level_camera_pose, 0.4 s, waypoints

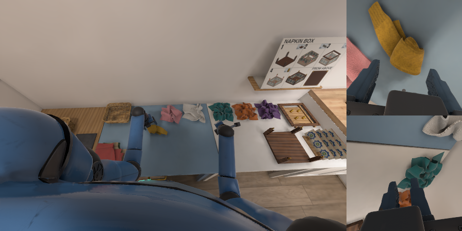R 327 774 421, 22 79 57, -54 -39 75, 22. L -171 816 457, 15 97 17, -88 20 -42, 80. Base. Camera 1690, 0 83 56, 100 0 0
R582693355522579557446461575022 L457704364515597517412520458080 B500500500

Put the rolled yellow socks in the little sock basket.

R580693350506593537473465590022 L457704364514598517412520458080
